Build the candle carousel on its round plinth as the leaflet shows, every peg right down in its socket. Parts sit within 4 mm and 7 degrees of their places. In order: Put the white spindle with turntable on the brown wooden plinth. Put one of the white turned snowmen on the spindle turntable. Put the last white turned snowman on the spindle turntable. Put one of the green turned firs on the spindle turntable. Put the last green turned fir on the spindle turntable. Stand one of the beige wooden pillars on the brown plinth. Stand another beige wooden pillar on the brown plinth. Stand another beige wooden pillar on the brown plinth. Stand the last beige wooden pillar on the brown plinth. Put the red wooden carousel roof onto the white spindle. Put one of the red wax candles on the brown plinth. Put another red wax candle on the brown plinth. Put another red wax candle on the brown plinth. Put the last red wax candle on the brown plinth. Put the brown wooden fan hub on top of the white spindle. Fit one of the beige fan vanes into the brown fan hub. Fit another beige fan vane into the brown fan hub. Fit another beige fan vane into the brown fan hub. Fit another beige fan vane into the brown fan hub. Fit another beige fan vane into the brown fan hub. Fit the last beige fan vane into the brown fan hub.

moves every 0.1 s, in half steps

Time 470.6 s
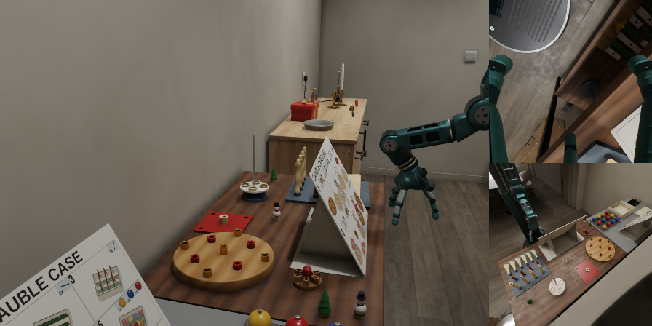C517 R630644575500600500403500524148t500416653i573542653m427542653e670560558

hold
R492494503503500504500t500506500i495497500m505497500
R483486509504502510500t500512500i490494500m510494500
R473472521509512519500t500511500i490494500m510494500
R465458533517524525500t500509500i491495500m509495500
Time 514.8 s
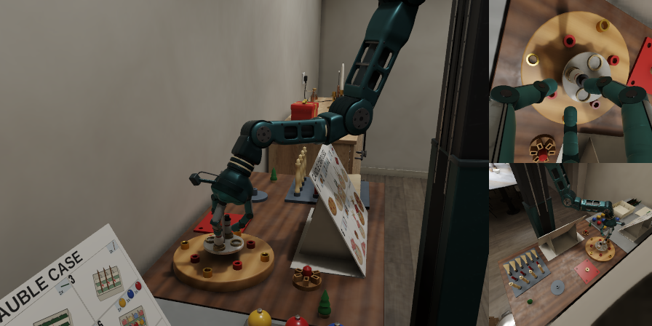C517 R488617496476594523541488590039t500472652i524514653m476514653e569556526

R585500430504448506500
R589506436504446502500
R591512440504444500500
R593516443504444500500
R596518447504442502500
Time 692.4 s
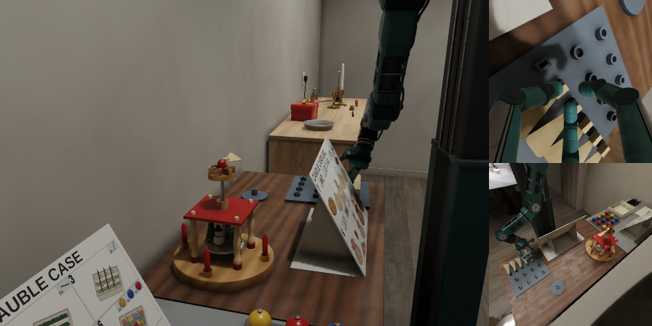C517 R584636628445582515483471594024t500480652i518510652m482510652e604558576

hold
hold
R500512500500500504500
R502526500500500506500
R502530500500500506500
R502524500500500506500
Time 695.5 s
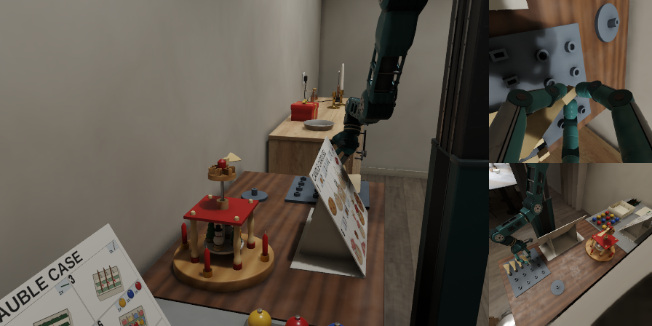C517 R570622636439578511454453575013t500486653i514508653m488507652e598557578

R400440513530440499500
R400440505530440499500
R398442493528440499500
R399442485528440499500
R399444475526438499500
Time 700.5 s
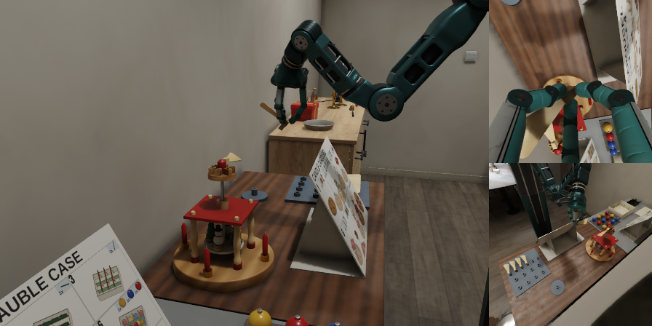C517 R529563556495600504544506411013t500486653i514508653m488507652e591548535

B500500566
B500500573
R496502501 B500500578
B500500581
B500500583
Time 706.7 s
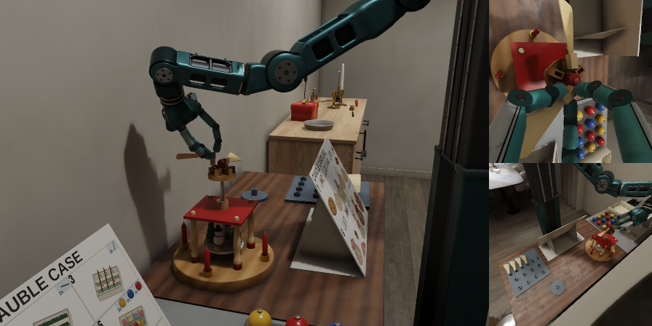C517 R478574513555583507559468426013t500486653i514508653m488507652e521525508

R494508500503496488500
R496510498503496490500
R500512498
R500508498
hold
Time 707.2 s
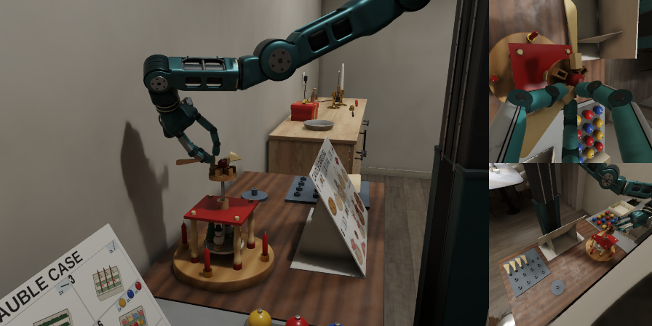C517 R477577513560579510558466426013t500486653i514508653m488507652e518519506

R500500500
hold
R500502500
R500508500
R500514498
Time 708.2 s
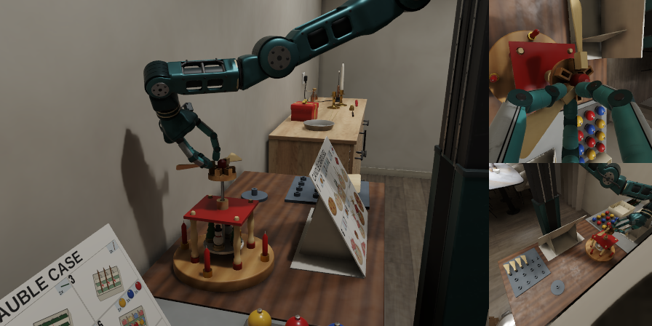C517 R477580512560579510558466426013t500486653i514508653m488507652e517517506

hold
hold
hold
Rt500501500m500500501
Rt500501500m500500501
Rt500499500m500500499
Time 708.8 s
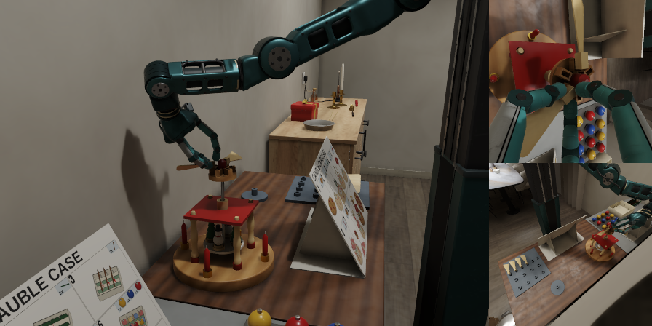C517 R477580512560580510558466426014t500485653i514508653m487508653e517518506

Ri501501500m500500499
R500498500t500498499i502501500m499501499
R500494500t500498500i503502500m498501500
R500482500t500495500i504503500m496502500
R498470506498502502500t500496500i503502500m496502500
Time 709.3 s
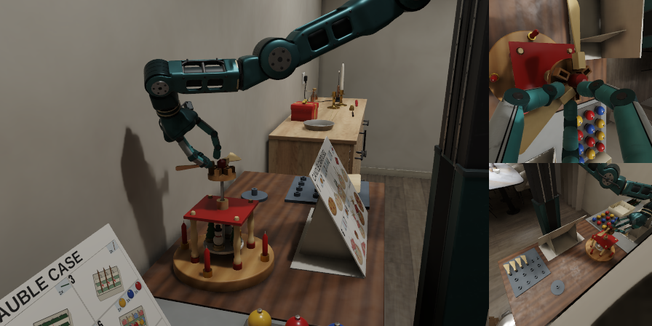C517 R477579512560580510558466426018t500483653i516509653m486508652e517518506

R494466534495514510500
R492474569493528518500
R497490598491540522500
R506504614489548523500
R514514619489552523500i499500500
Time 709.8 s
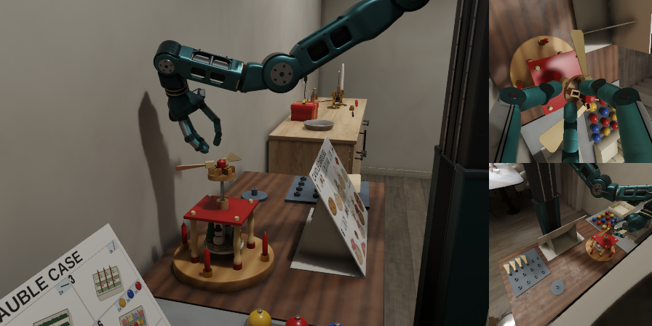C517 R476574530546588490542468415025t500479653i519511653m482510652e522528521

R520518617489554523500
R528520613491554520500
R534520610491554516500
R540520608491554515500
R544522608491556514500
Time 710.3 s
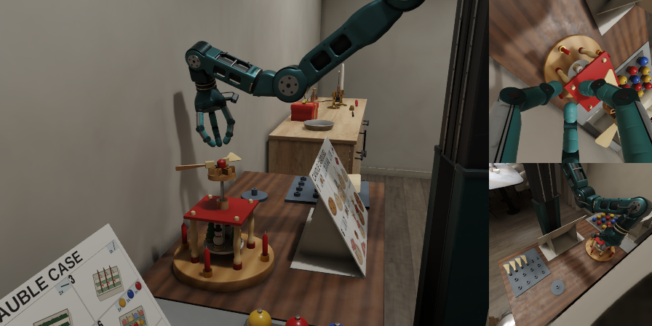C517 R482579558519592465504464407025t500479653i518510653m482510652e532537541

R550522606491558514500
R555522603491558513500
R559522599491558511500
R565524595491558511500
R569522591491560511500
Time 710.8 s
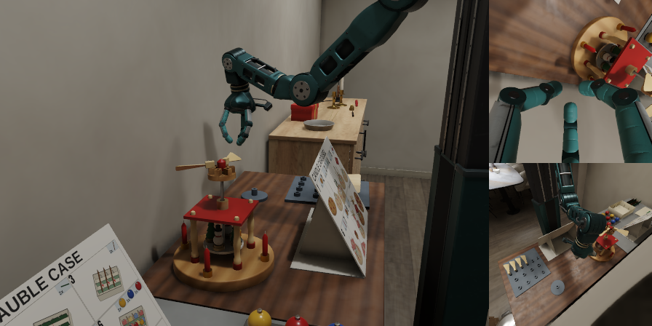C517 R495585585487589455462454420025t500479653i518510653m482510652e546542557

R573522588488560509500
R575522586488560509500
R578524582486562507500
R582524578486562507500
R586524574484562507500
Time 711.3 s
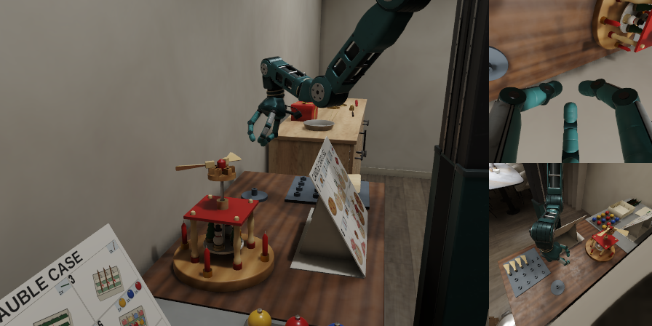C517 R514591607457581461430443457025t500479653i518510653m482510652e562545567

R590524567484562507500
R591524563484562505500
R593522557482562505500
R593522553482562505500
R597522547480560505500
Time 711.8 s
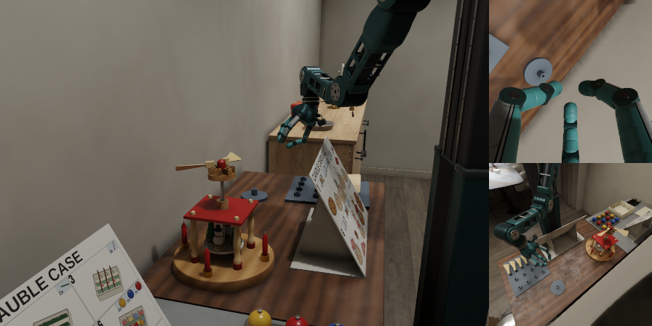C517 R537597624436574480424436509025t500479653i518510653m482510652e578546573

R598524543480560505500
R600522539480560507500
R600522533478560507500
R602522527476560507500
R599524521476560505500
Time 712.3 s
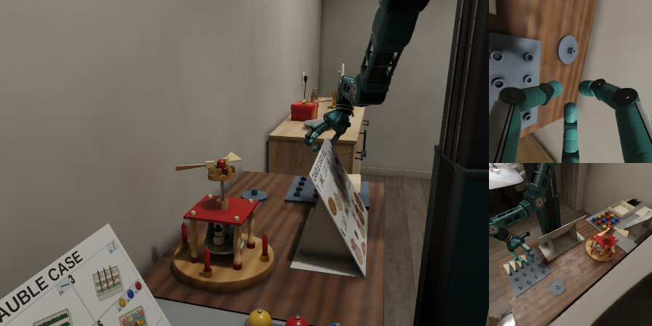C517 R563602634427568504446439558025t500479653i518510653m482510652e594545577

R597522515478556505500
R589520511478552507500
R576518506480546507500
R562516503484536505500
R544514500490524503500
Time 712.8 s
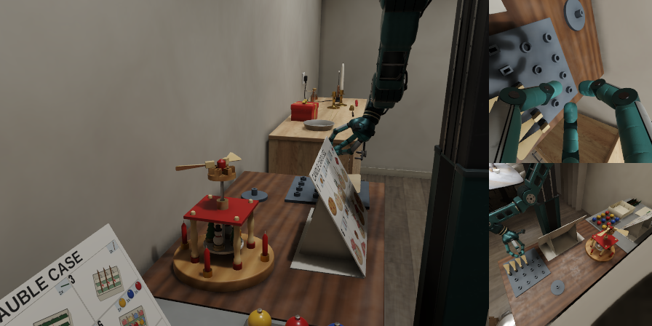C517 R584608638429566524481450584025t500479653i518510653m482510652e607544577

R528510501494516502500
R512506499496510500500
R504502500
hold
hold
hold
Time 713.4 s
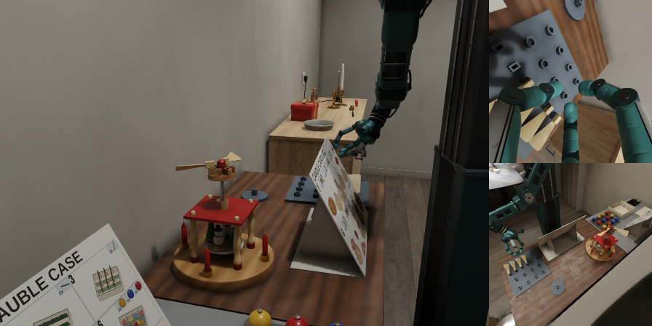C517 R588609638430567527489453587025t500479653i518510653m482510652e609543577

R500508500e500506502
R500522500e500520502
R500538500e500534502
R500550500e502538504
R500550500e502538504
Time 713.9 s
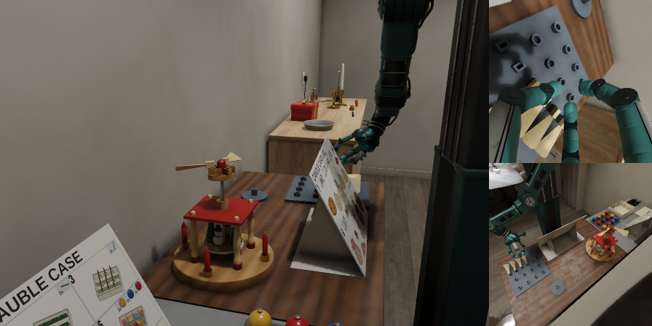C517 R588618638430566527489453587025t500479653i518510653m482510652e609549577

R500544500e500538502
R500540500e500540502
R500540498e500542500
R500538500e500542500
R500542500e500542500
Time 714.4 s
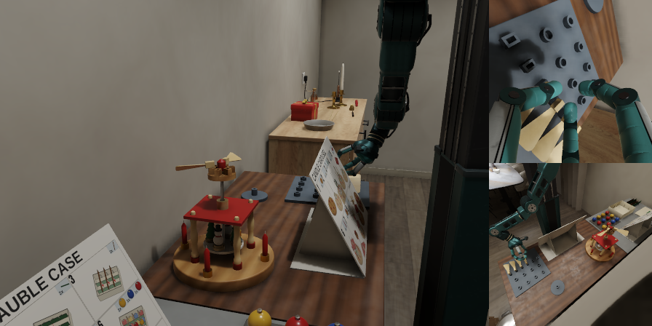C517 R588628638430567527489453587025t500479653i518510653m482510652e609559578

R500542500e500542502
R500540498e500542500
R500530500e500544496
R500518500e498538494
hold
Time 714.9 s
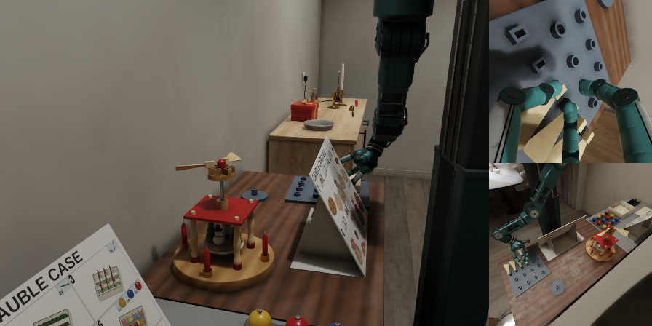C517 R588636638431567527489453587025t500479653i518510653m482510652e609570577

hold
hold
hold
R498512500
R498526500500498500500
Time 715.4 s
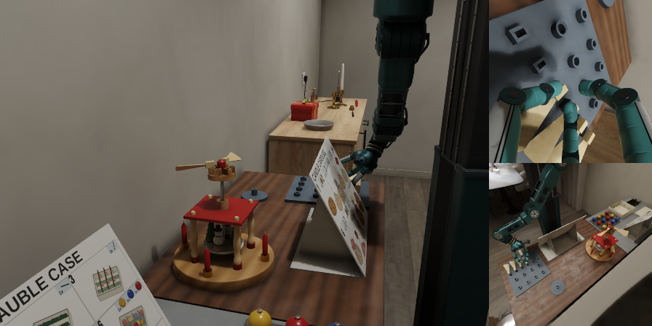C517 R588638638430566527489453587025t500479653i518510653m482510652e609570577

R498530500
R498524500
R498514500500500500500
R500506500
hold
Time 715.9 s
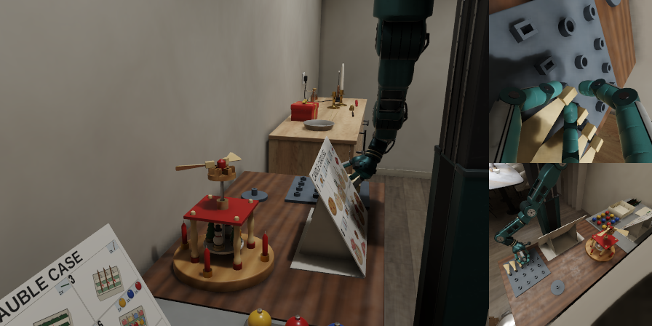C517 R587642638430566526488452587025t500479653i518510653m482510652e610566581

hold
Rt500507500i496498500m505497501
hold
Rm505497500
hold
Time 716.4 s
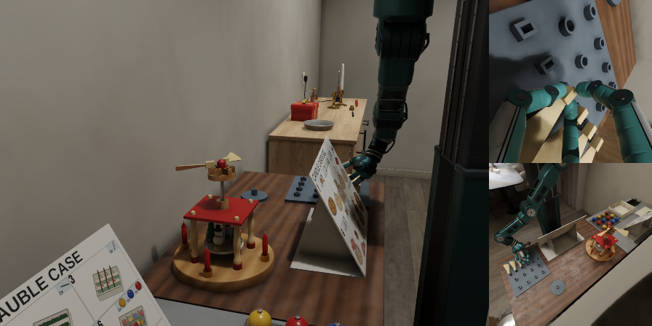C517 R588642638430566526488453587015t500485653i514508653m486508654e610566581

Rt500502499m503498498
Rt500503499m504498498
Rt500504499m505497497
Rt500504498m506497496
Rt500505498m507496497
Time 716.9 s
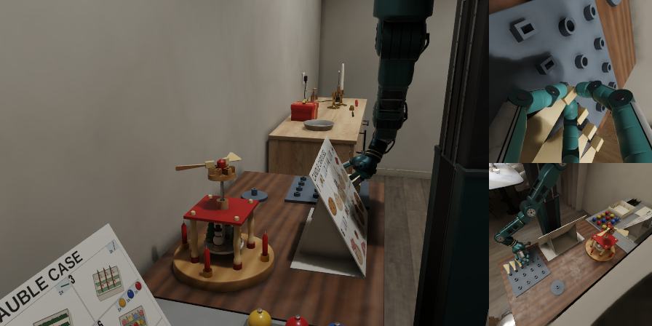C517 R588642638430566526488453587013t500486653i514508653m487507652e610566581

Rm507496497
hold
hold
R500494500e500496500
R500482500e500484500
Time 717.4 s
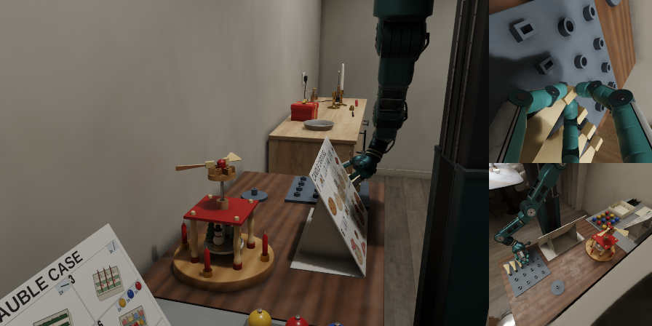C517 R588641638430566526488453587013t500486653i514508653m488507653e610565581

R500464500e500470498
R500452500e498464494
R500448500e498464492
R498452498e498464494
R498464498e502452504
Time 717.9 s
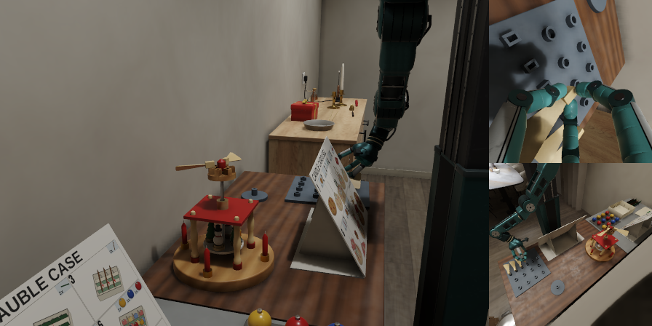C517 R587629638430566527488453587013t500486653i514508653m488507652e609557580

R500482498e503458510
Re502480508
hold
R500500502
hold
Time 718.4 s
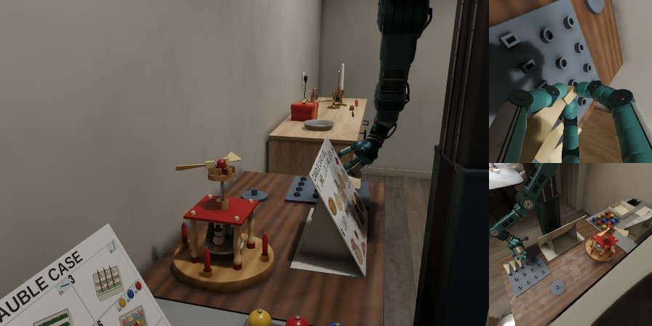C517 R588628638430566526488453587013t500486653i514508653m488507652e610552581

R500498502
R503492512506502498500
R505484524514506493500
R504468534524510491500
R498452540531510488500
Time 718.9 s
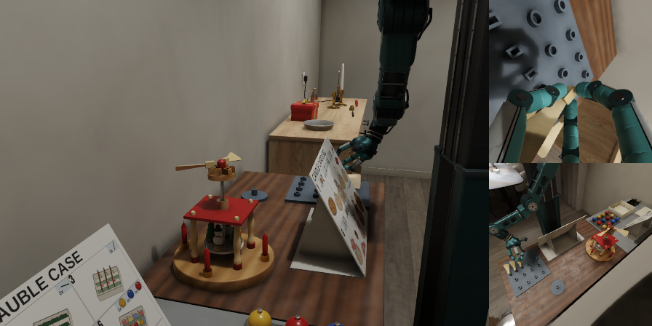C517 R589623644435566538489443582013t500486653i514508653m488507652e608557576

R486432537537510488500
R471416528540508490500
R455406514538506492500
R442404503536502496500
R432408494532498498500
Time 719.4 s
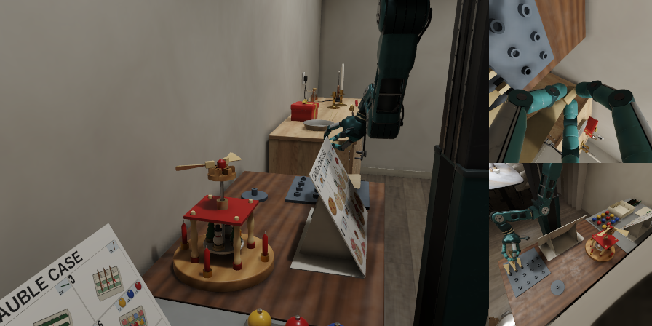C517 R579601649442555560488421560013t500486653i514508653m488507652e600568562

R425414484528496499500
R421420476524496501500
R416426470520494501500
R412432467518492503500
R410440463516492503500
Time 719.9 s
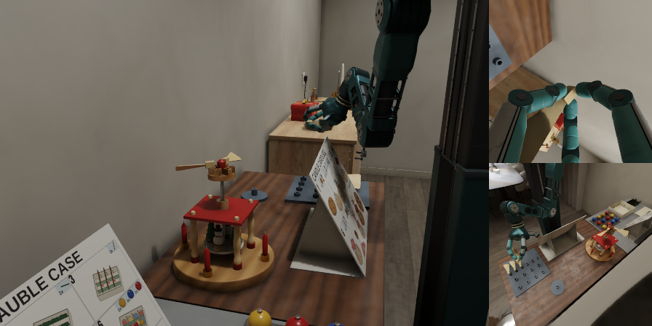C517 R560583643440544567485412545013t500486653i514508653m488507652e592572554

R408446459512492505500
R406452457508492506500
R405458453506492506500
R405464451502494506500
R403470447498494506500
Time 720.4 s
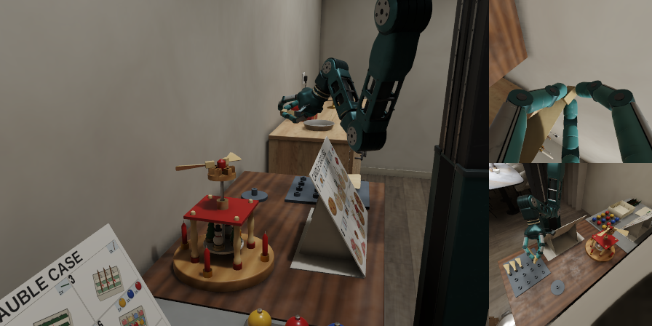C517 R533570630434536566487408538013t500486653i514508653m488507652e585574549

R401476447496496506500
R401484445494498506500
R401490441490502507500
R403494437488506505500
R404498435486508503500
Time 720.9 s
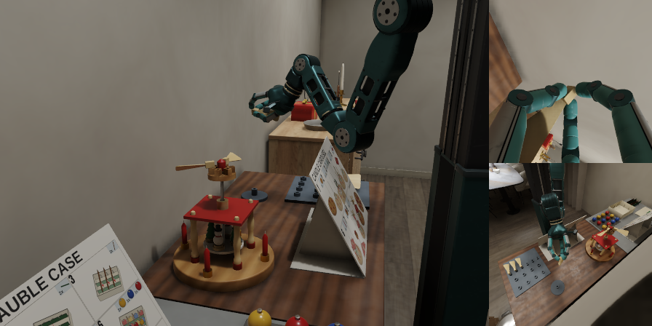C517 R507567614434538565492411545013t500486653i514508653m488507652e575573546

R404502433484512503500
R408506429482518501500
R414510422480522499500
R418510416480528499500
R425510410480534499500
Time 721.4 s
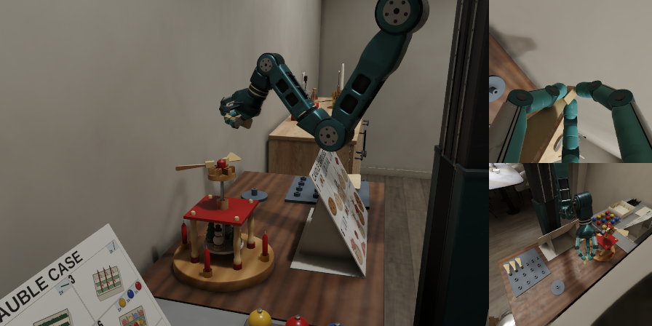C517 R487569597445548569501419558013t500486653i514508653m488507652e561570541

R435508403480538501500
R445504397482542501500
R454500392484548503500
R466496390484552505500
R478492387486552507500
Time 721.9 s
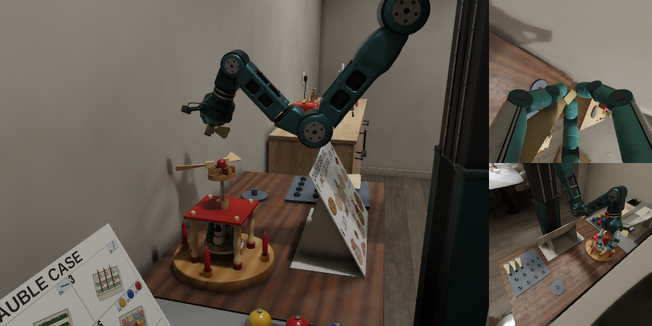C517 R474570567478559577531429564013t500486653i514508653m488507652e545564529

R486490385486552509500
R494488384489552513500
R500488386489552515500
R504488386489552517500
R506490388489552517500
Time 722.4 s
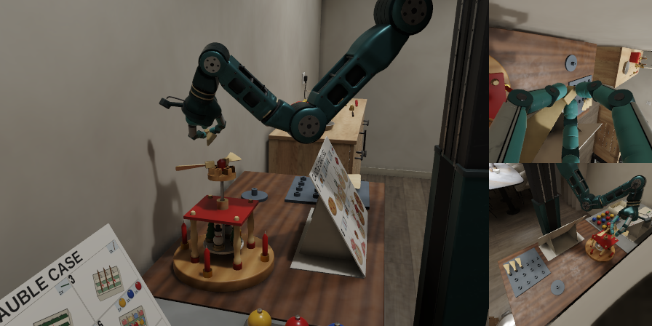C517 R474567537506566575565441547013t500485653i514508653m488507652e536557513

R510494387491552518500
R514500391491552518500
R517506395491550518500
R518516413491544514500
R519528435495534510500
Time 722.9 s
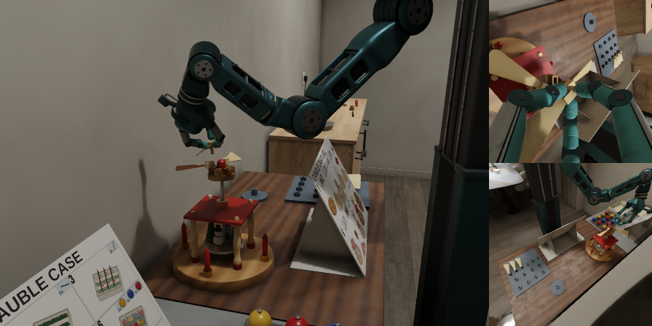C517 R479569511526574562587454518013t500485653i514508653m488507652e533551499

R518532461496522504500
R515528481498512500500
R510520493498506498500
R504512498
R502504500
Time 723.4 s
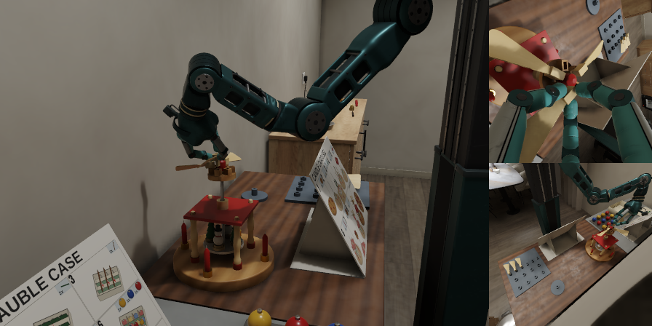C517 R482574507531575559588455511013t500485653i514508653m488507652e535551497

hold
hold
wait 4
R500504498504500506500
R500508498507500510500
R502512498504500508500
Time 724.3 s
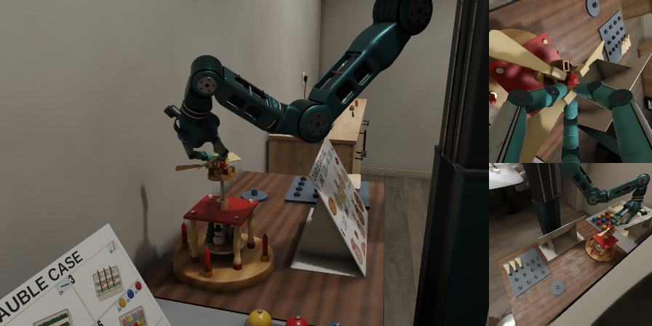C517 R482575507528574561590457511013t500485653i514508653m488507652e536553497

R502514498
hold
hold
hold
hold
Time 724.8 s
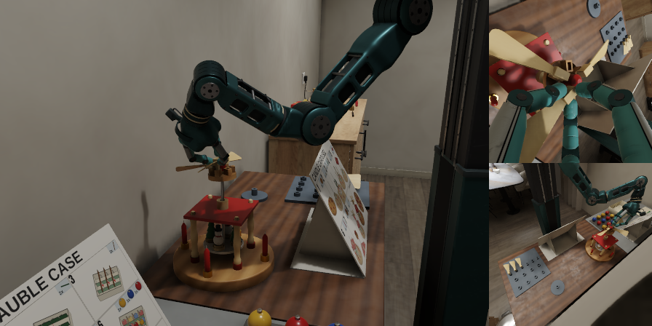C517 R482577507527574561590459510013t500485653i514508653m488507652e537554497

R500506500
R500514500
R500518500
R500516498
hold
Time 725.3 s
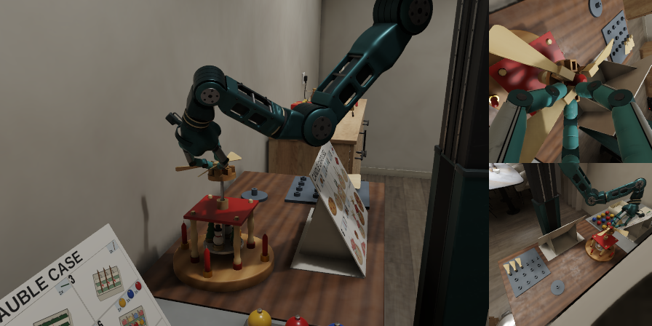C517 R482580506527574561590459510013t500485653i514508653m488507652e538555497

R502504500
hold
hold
hold
Rt500501500m499500500
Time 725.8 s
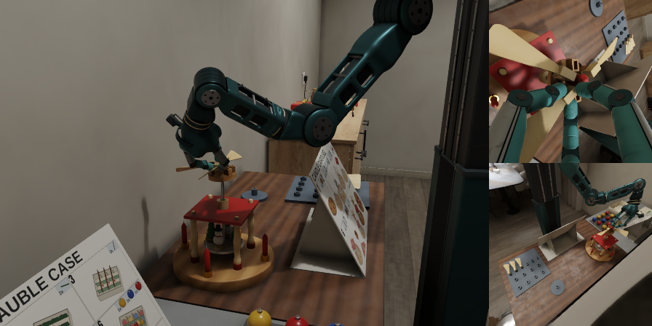C517 R482580506527574561590459510013t500486653i514508653m488507652e538555497

Rt500501500
Rt500499500
R500498500i501501500
Rt500498500i502501500m499500500
R500494500t500497500i503502500m498501500
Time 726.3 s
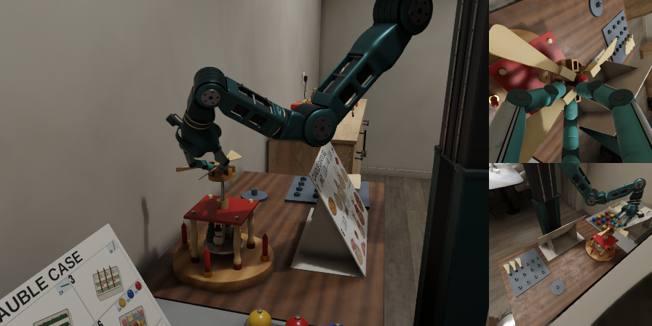C517 R482580506527574561590459510016t500484653i515509653m487508653e538555497

R500482500t500494500i505503500m495503500
R502466498498500504500t500496499i503502500
R519454481497494514500i501501500m497502500
R540450462493488526500
R565464441492482532500
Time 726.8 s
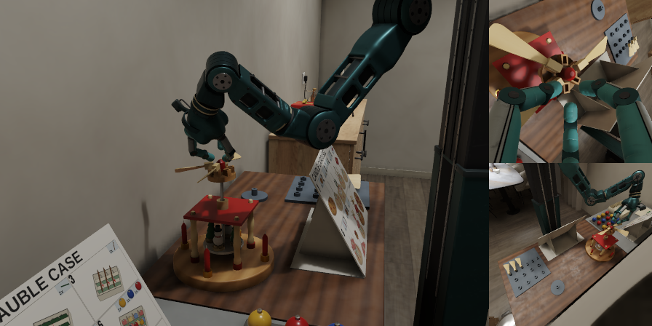C517 R484573504520577560593465514025t500479653i519511653m482510653e542557495

R580480428490476533500
R580494420493472526500
R570502420497474516500
R552508427500478508500
R537510440502482502500
